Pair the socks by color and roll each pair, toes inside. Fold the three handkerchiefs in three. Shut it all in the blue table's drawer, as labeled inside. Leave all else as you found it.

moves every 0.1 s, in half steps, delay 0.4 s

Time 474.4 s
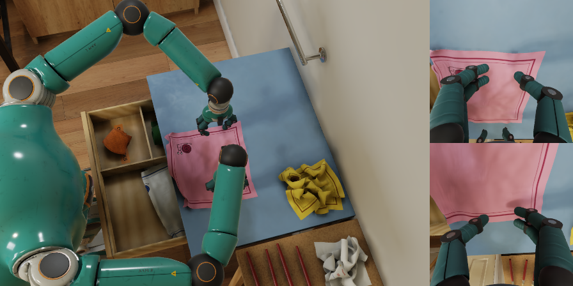C566 R524839363500600500598500522043t500469645i512530647m488529647e505780291 L515838413500600500598500520043t500531645i512471647m488471647e457751449

R502504501 L502504501
R502510501 L502510501
R502518501501500498500e500502500 L502518501
R504522502 L502522501
R504524502 L502526501499500502500
R501528503 L502526501
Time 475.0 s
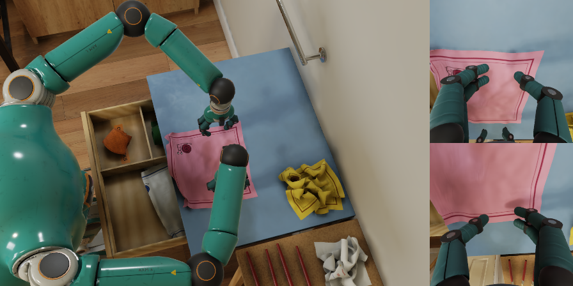C566 R525840364500600500598500521043t500469645i512530647m488529647e505780292 L516839413500600500598500520043t500531645i512471647m488471647e458753448

R502524501 L502524501
R502520501 L500520500
R502516501 L500514500
R500512500 L500508500
L500504500
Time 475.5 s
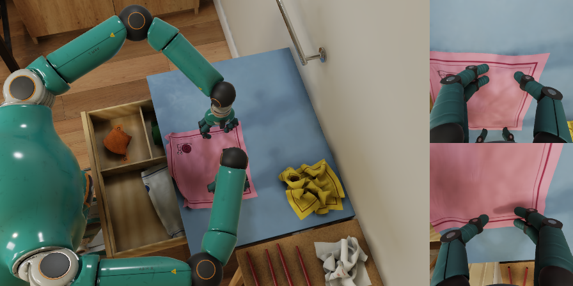C566 R526846364501600500598499521043t500469645i512530647m488529647e505782292 L517845413499600500598501520043t500531645i512471647m488471647e459756448

Rm500501500
hold
hold
Rt500505500i500495500m500495500 L500504500t500495500i500505500m500505500
hold
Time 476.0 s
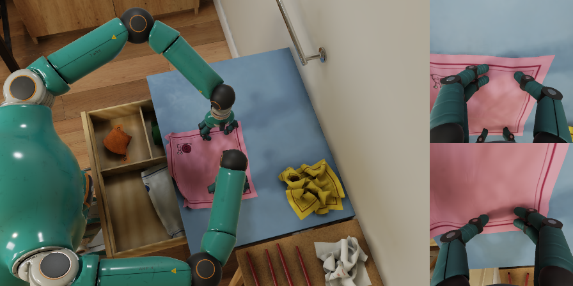C566 R526849364501600500598499521043t500469645i512529647m488529646e505784293 L517848413499600500598501520043t500531645i512471647m488471647e459758447

Rt500505500i500495500 Lt500495500i500505500m500505500
Rt500505500i500495500m500495500 Lt500495500i500505500m500505500
Rt500505500i500495500 Lt500495500i500505500m500505500
Rt500505500i500495500m500496500 Lt500495500i500505500m500505500
Rt500505500i500495500m500496500 Lt500496500i500505500m500505500
Rt500505500i500495500m500496500 Lt500496500i500505500m500505500
Rt500505500i500495500m500496500 Lt500496500i500505500m500505500
